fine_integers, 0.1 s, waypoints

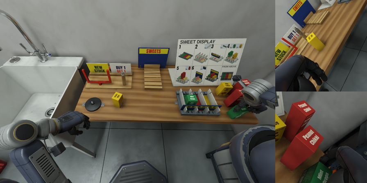R 324 -611 71, 0 0 -100, 6 -100 0, 47, tips 15 15 124, 24 77 126, 6 76 126, -10 40 65, -21 39 59. L 332 199 102, 1 0 -100, -77 64 0, 14, tips 15 -32 124, 24 -61 126, 7 -60 125, -10 -40 66, -22 -40 59. Base. Camera 106 -14 615, 61 -10 -78, -16 -99 0
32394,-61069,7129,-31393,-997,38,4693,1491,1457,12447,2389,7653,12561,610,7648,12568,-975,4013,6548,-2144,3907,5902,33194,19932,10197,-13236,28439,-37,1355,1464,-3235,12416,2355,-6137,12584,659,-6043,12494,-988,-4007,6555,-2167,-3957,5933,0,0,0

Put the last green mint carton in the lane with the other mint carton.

32394,-61069,8129,-31394,-992,39,3081,1581,2640,12248,2302,7153,12454,609,7143,12374,-975,4011,6285,-2044,4007,5602,33247,20009,10146,-13235,28440,-41,1358,1468,-3233,12413,2352,-6141,12583,662,-6047,12491,-990,-3977,6508,-2147,-3957,5935,8,-73,-3
